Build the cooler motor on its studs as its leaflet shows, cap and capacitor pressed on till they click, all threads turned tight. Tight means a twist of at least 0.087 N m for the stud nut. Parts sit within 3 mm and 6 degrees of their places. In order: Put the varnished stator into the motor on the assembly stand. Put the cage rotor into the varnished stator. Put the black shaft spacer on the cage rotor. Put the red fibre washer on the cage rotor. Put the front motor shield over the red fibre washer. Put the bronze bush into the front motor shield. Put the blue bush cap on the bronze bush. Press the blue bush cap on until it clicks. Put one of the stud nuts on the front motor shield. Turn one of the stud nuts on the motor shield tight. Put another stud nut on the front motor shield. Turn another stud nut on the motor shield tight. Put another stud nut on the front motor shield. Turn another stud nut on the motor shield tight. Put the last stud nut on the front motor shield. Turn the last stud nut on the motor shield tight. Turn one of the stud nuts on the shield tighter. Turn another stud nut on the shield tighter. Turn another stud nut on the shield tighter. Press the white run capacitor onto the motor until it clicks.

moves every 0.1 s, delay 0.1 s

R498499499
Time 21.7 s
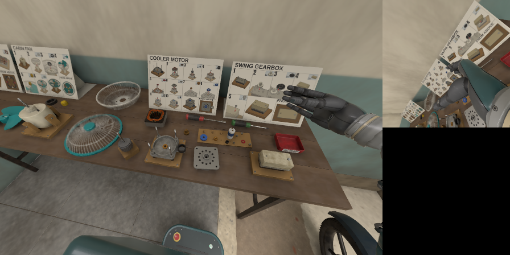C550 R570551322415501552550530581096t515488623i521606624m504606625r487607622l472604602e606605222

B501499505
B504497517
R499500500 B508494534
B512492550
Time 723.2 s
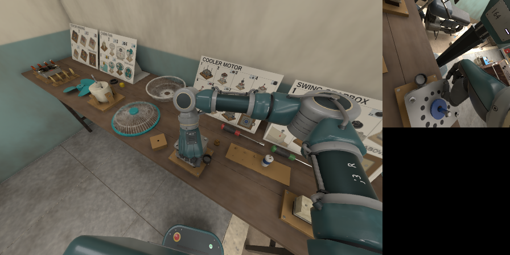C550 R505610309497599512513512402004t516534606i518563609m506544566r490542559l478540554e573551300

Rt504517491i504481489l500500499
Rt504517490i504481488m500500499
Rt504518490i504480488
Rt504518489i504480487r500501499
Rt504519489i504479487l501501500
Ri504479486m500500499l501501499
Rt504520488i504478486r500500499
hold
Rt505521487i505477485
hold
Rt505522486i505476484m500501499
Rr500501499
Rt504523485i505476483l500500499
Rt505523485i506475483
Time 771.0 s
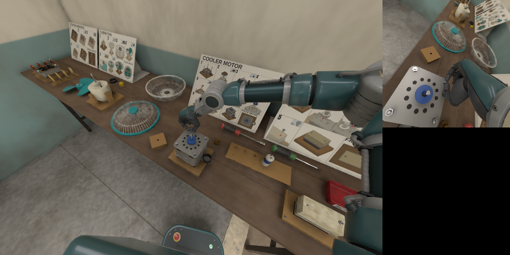C550 R499608339502599488423509563000t515537606i519556609m507545563r490543556l478542551e584529291

R499503496500513497500
R499503496500526495500
R499503496500532495500
R499503496500530495500
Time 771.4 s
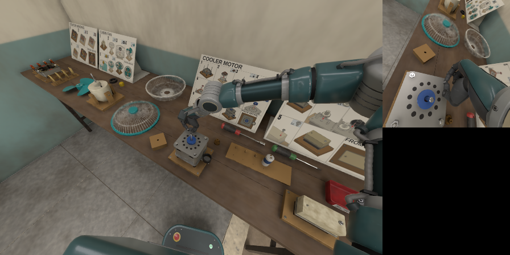C550 R500608339503599488441512580000t515537606i519556609m507545563r490543556l478542551e580523291

R499503497500519497500
hold
R499503497500502499500
hold
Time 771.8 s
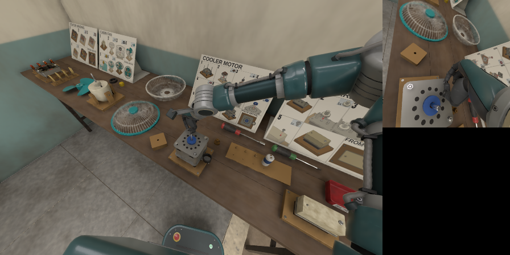C550 R500608339502599487460512591000t514537606i519556608m507545563r490543556l478542551e575518291

R498503497500500499500
R499503497500502499500
R499504497500513498500i505478483
R499504496500524496500e487507508
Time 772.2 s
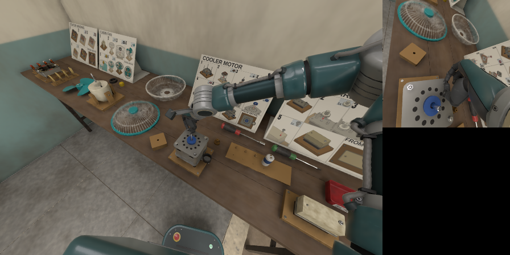C550 R500608339502599488464512592000t514537606i519556608m507545563r490543556l478542551e574518292

R498503496500530495500e489517512
R499503497500530495500e485515512
R499503497500520497500
hold
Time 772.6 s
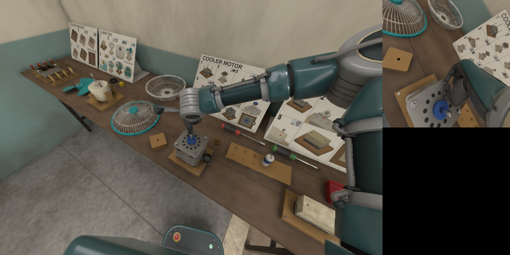C550 R500607339503599488504512599000t513537606i519556608m507545563r490543556l478542551e570521295

Rt509524481i505478484
hold
Rt507519486i504483489
Rt502507496i501494497
